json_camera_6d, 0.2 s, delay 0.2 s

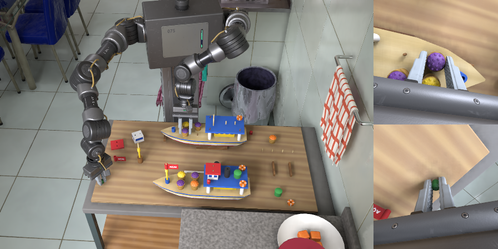R -353 233 1629, 1 72 70, -64 54 -55, 13. L -6 29 1752, -2 93 37, -100 -4 5, 32. Base. Camera 1328, -1 -72 -70
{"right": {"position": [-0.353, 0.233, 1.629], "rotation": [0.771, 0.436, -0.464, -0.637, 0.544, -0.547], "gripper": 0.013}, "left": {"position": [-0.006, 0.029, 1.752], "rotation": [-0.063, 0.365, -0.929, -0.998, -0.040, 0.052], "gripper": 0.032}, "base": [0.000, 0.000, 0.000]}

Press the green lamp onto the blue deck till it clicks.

{"right": {"position": [-0.353, 0.233, 1.629], "rotation": [0.771, 0.437, -0.464, -0.637, 0.543, -0.547], "gripper": 0.000}, "left": {"position": [-0.006, 0.029, 1.752], "rotation": [-0.063, 0.365, -0.929, -0.998, -0.041, 0.052], "gripper": 0.047}, "base": [0.000, 0.000, 0.000]}
